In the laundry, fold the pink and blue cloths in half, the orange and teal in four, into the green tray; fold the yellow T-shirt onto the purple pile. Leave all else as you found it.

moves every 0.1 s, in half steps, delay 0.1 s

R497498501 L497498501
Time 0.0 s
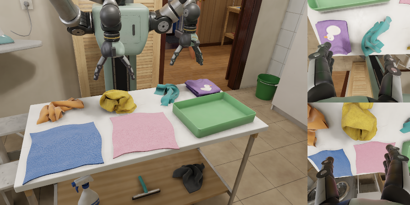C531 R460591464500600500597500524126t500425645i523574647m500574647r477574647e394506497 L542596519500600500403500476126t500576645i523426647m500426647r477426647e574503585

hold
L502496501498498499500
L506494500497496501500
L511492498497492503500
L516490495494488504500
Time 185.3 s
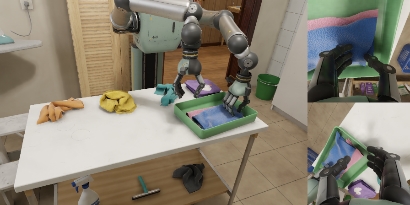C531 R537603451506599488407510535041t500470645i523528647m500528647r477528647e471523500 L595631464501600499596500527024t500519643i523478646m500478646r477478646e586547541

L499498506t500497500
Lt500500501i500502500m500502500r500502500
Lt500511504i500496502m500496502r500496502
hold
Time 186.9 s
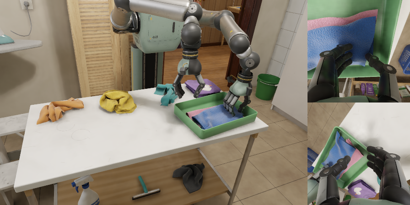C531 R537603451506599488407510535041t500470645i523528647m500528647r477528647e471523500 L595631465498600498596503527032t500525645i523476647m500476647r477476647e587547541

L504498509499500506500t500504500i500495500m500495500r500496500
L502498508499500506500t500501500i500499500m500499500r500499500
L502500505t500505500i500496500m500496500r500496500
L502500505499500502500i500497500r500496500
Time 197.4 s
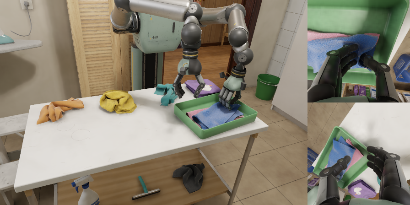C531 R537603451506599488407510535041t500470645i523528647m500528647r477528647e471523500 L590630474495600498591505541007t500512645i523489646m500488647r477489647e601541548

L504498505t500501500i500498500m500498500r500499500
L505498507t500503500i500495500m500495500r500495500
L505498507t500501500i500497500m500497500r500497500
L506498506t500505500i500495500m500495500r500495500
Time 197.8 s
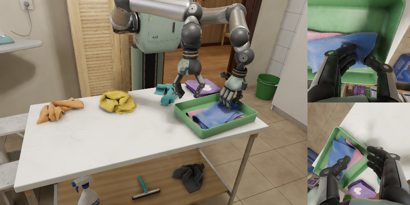C531 R537603451506599488407510535041t500470645i523528647m500528647r477528647e471523500 L591630474495600498591505541014t500517645i523485646m500485646r477486647e602541549

L504498505t500502500i500498500m500498500r500498500
L504498505t500504500i500496500m500496500r500496500
L505498507t500502500i500499500m500498500r500498500
L505498507t500505500i500495500m500495500r500495500
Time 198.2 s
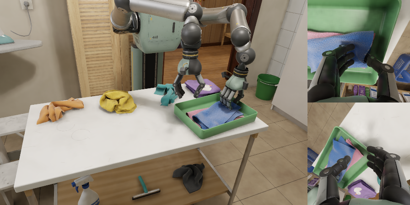C531 R537603451506599488407510535041t500470645i523528647m500528647r477528647e471523500 L593630475495600498591505541021t500520645i523482646m500482646r477482647e603541549

L504498505t500502500i500498500m500499500r500499500
L504498505t500504500i500496500m500496500r500496500
L506498506t500502500i500499500m500499500r500499500
Lt500505500i500496500m500495500r500495500
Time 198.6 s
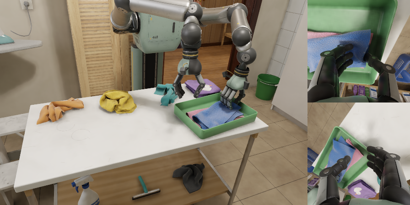C531 R537603451506599488407510535041t500470645i523528647m500528647r477528647e471523500 L594630475495600498591505541028t500524645i523478646m500478646r477478647e604540550

L503498504t500507500i500493500m500493500r500493500
Lt500509500i500490500m500491500r500491500
L500498504m500493500r500493500
hold
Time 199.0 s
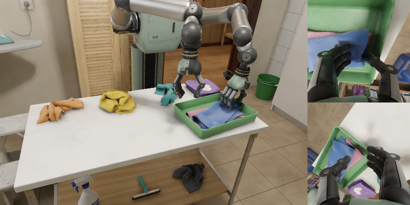C531 R537603451506599488407510535041t500470645i523528647m500528647r477528647e471523500 L595630476495600498591505541038t500529645i523473647m500473646r477473647e605540550

hold
hold
Lt500502500
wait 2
L499502502501500498500
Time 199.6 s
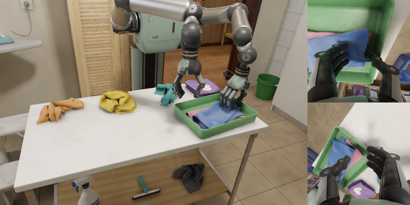C531 R537603451506599488407510535041t500470645i523528647m500528647r477528647e471523500 L595629476495600498591505541049t500534645i523467647m500467646r477467647e605540550

L500504500502500496500
L499504497502500496500
L499504497500500496500t500502500
L498502495
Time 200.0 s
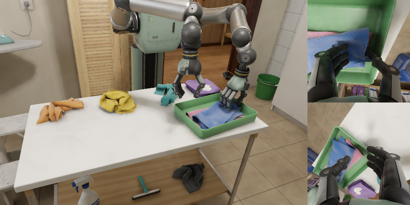C531 R537603451506599488407510535041t500470645i523528647m500528647r477528647e471523500 L595630475497600499591503541050t500534645i523467647m500467646r477467647e602541549

L498500495
L498500492
L498498490t500499500
L497498489
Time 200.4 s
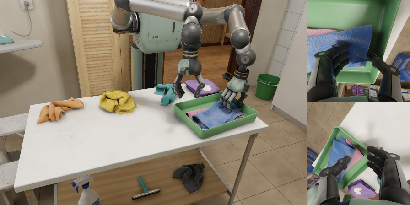C531 R537603451506599488407510535041t500470645i523528647m500528647r477528647e471523500 L595631473498600499591502541051t500536645i523467647m500467646r477467647e599542547

L497498489
L498498492
L497498494
hold
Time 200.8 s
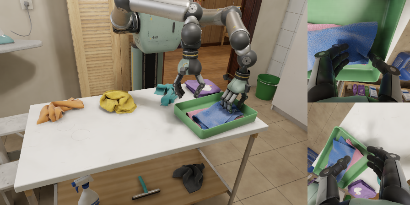C531 R537603451506599488407510535041t500470645i523528647m500528647r477528647e471523500 L594631470498600499591502541050t500535645i523467647m500467646r477467647e595543545

hold
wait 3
L500500504
hold
hold
